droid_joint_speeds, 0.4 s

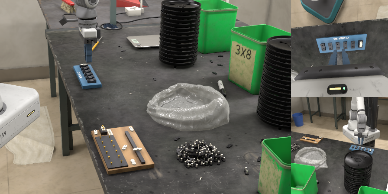R joints -62 15 120 0 45 26, 264 378 844, 0 0 -100, -58 81 0, 14. Torso joints 356. Camera 919 -1003 1385, -27 87 -42, 95 31 3

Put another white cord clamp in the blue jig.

[0.66, -0.19, 0.18, 0.00, 0.01, -0.65, 0.87, 0.000]
